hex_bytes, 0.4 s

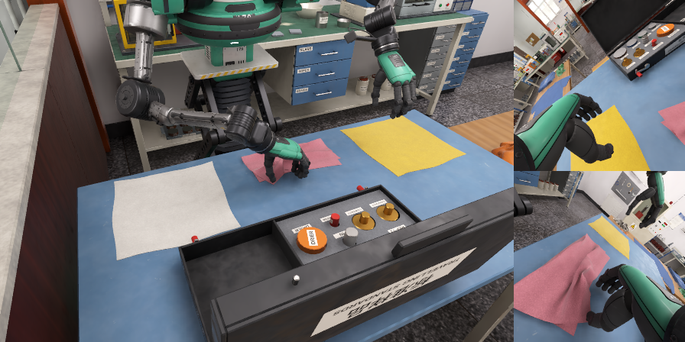R 75 527 676, 9 100 4, 89 -10 44, 50, tips 15 15 124, 21 80 126, 4 80 125, -12 79 122, -28 82 109. L 346 401 804, 0 100 -1, -41 1 91, 60, tips 15 -9 124, 21 -84 125, 4 -85 125, -12 -85 122, -28 -87 110. Base. Camera 546, 0 61 79, 100 -1 0

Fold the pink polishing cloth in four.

7C77C680580080080077B8008008008008008008008008008008008008008008008008008008008008005E5800800800800800800800800800800800800800800800800800800
